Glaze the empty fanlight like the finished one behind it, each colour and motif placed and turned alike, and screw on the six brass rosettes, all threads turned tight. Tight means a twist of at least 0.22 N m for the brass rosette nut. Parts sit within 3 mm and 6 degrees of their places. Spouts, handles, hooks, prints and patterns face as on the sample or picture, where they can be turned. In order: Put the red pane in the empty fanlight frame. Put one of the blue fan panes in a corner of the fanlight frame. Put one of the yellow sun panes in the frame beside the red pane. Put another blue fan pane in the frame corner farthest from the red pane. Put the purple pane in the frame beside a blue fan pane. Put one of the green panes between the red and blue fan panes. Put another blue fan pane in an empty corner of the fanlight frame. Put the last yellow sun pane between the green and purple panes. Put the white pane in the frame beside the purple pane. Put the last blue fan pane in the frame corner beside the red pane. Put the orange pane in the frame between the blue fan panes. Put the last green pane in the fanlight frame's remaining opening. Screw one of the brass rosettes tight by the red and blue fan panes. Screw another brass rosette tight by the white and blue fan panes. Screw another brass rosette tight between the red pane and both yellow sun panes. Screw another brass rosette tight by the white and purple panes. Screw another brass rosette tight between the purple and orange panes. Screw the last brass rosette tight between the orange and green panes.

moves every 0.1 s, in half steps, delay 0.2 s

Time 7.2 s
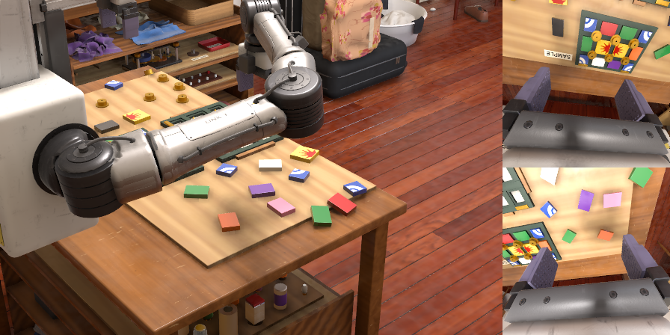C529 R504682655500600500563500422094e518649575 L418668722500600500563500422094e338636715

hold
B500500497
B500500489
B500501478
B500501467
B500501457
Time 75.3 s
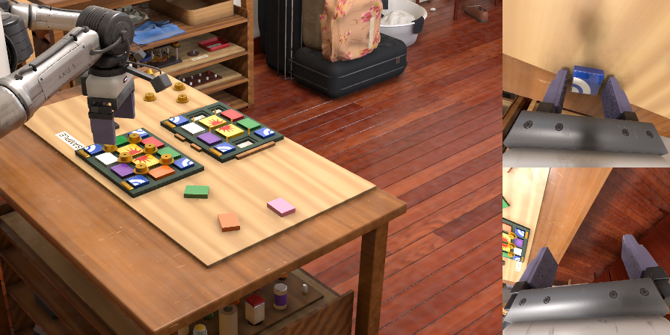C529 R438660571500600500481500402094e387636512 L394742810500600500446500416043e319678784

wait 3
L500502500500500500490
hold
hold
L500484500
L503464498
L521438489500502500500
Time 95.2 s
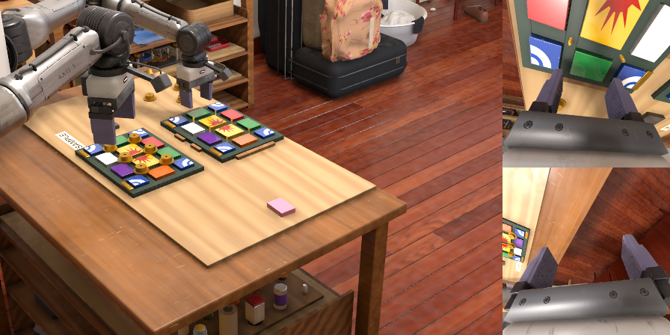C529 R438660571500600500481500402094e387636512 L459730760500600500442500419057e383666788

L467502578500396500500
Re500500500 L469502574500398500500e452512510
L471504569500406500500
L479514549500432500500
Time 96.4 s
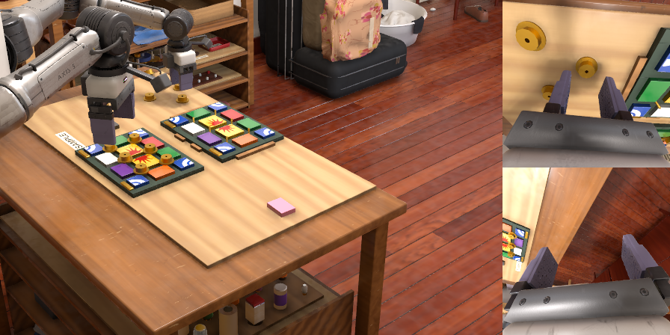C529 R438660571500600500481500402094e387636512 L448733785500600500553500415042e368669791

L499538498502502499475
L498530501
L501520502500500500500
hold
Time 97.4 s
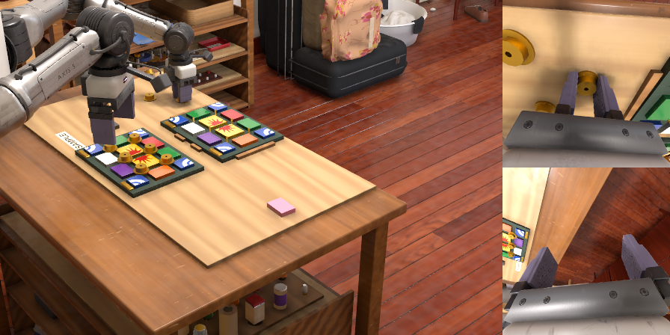C529 R438660571500600500481500402094e387636512 L448742785500600500553500415026e371669791

L508442490500488500500
L519426481500472500500
L535444461500448500500
L547476444500426500500
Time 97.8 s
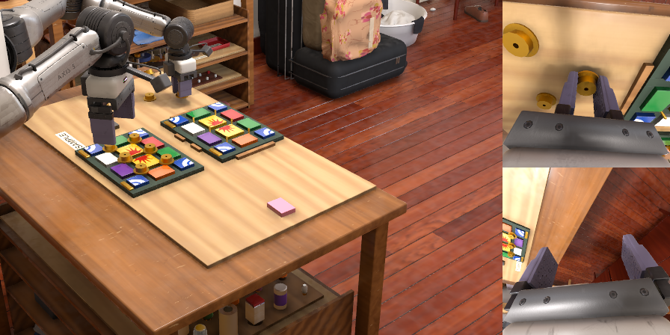C529 R438660571500600500481500402094e387636512 L449734784500600500558500418026e370668791

L552496433500414500500
L552500433500410500500
L553500435500410500500
Re500500500 L554500437499412498500e566486477
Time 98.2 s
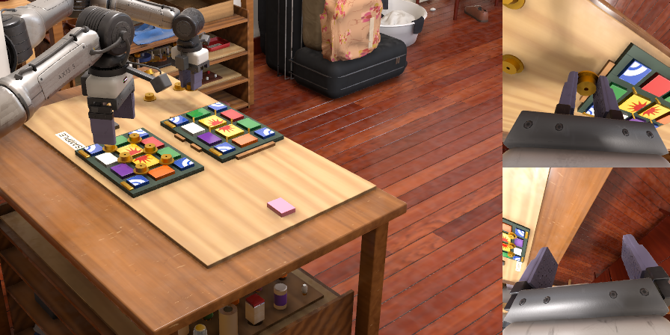C529 R438660571500600500481500402094e387636512 L458729772500600500591500459026e382666788

L551500439499416498500
L547500444500422500500
L532512458500440500500
L519518474500464500500
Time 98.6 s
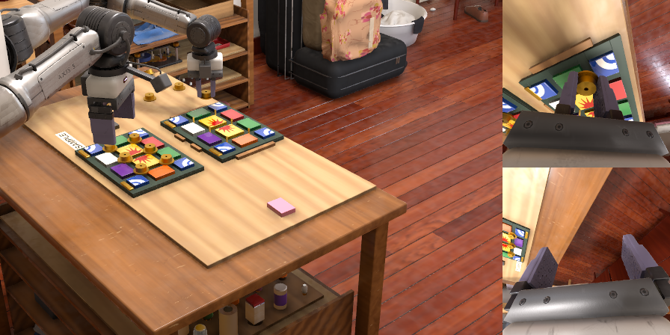C529 R438660571500600500481500402094e387636512 L469729759500600500598500520026e395664783

L508514490500484500500
L503506498
hold
L500500500500500500500
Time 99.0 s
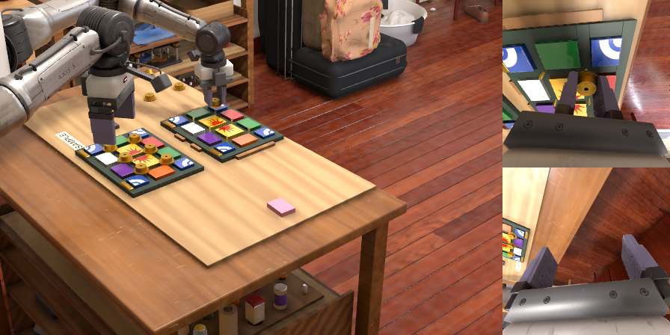C529 R438660571500600500481500402094e387636512 L473732754500600500591500542026e399664781

hold
L500510500
L500520500
L500522500
L500516500
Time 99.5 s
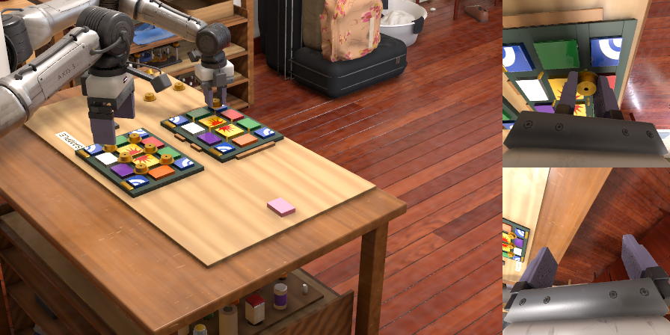C529 R438660571500600500481500402094e387636512 L473733754500600500591500542026e399665781

L500512500
L500512500500506500500
L500506500500542500500
L500502500499584498500
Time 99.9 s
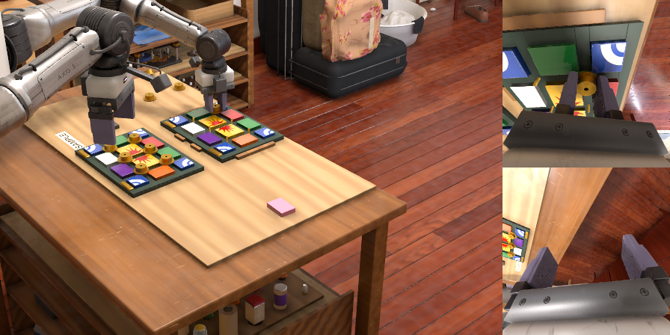C529 R438660571500600500481500402094e387636512 L473737754499600500591501542026e400665781

L500502500499610498500e501498502
L500502500500618500500
L500502500500622500500
L500502500500622500500
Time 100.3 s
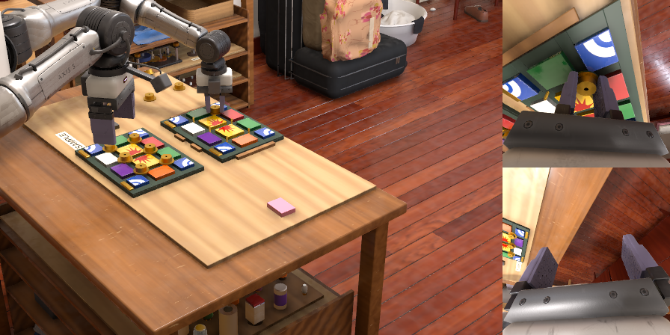C529 R438660571500600500481500402094e387635512 L473737754500600500596500473026e400665781

L500502500500622500500e501498502
L500502500500622500500
L500502500500622500500
L500502500500622500500
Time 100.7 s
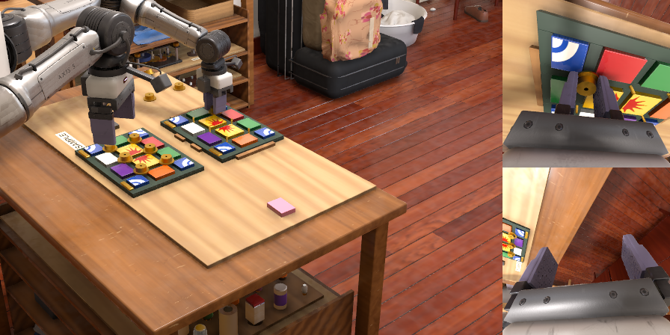C529 R438660571500600500481500402094e387635512 L473737754500600500550500414026e400665781

L500502500500622500500e501498502
L500502500500620500500
L500502500500620500500
L500502500500622500500
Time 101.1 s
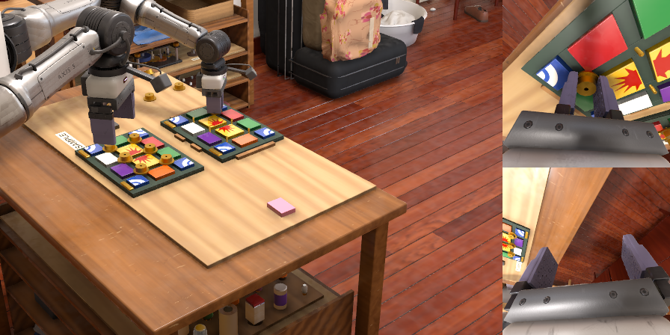C529 R438660571500600500481500402094e387635512 L473737754500600500466500406026e400665781

L500502500500622500500e501498502
L500502500500622500500
L500502500500622500500
L500502500500620500500
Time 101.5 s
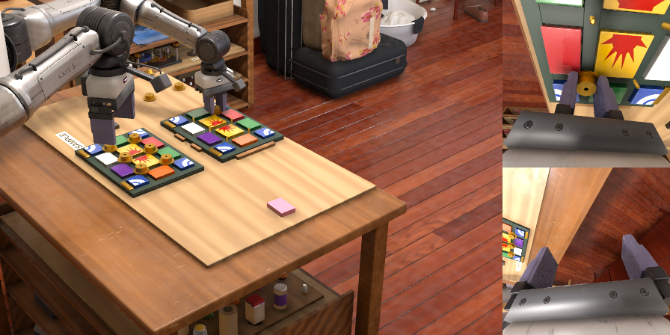C529 R438660571500600500481500402094e387635512 L473737754500600500403500475026e400665781

L500502500500620500500e501498502
L500502500500622500500
L500502500500622500500
L501502502500620500500
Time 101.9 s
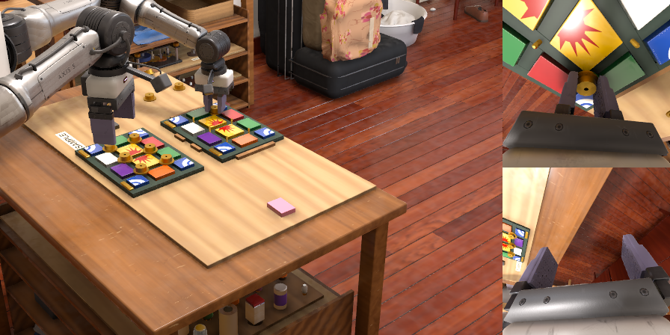C529 R438660571500600500481500402094e387635512 L473737754500600500413500549026e400665781

L500502500500608500500e503498501
L500502500500592500510
L500502500500556500508
hold
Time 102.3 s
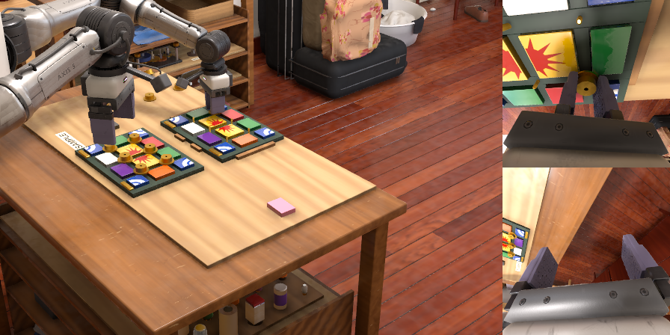C529 R438660571500600500481500402094e387635512 L473737754500600500475500597026e400665781

hold
L500502500500500500500
hold
hold
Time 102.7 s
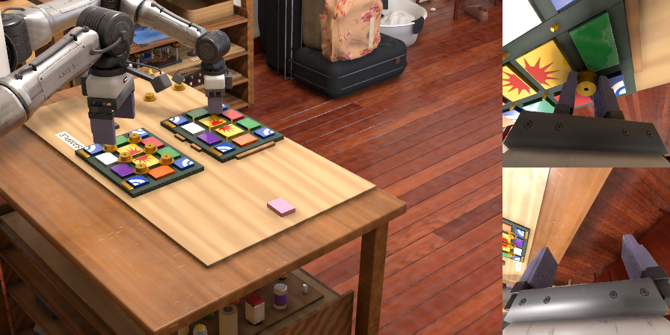C529 R438660571500600500481500402094e387635512 L473737754500600500492500600034e400666781

hold
L500500500500454500500
L500500500500408500500
L500500500500384500500e501496502
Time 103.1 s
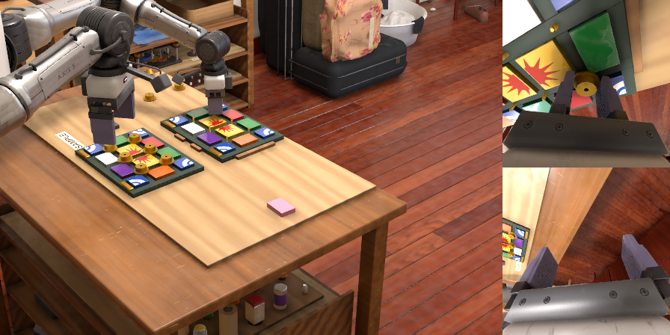C529 R438660571500600500481500402094e387635512 L473737754500600500481500598034e400666781

L500500500500380500500
L500498500500376500500
L498500501500374500500
L500500500500374500500e501498502
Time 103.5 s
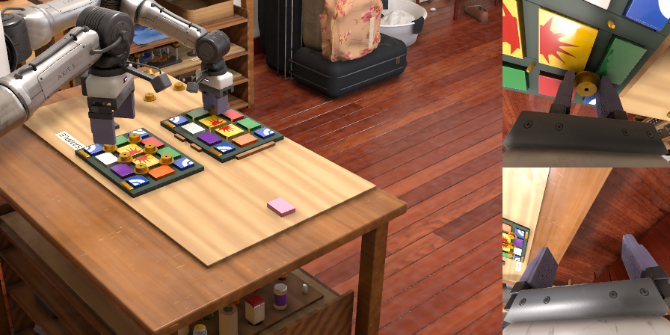C529 R438660571500600500481500402094e387635512 L473737754500600500408500540034e400666781

L500500500500374500500
L502500499500376500500
L500500500500376500500
L500500500500376500500e503496501
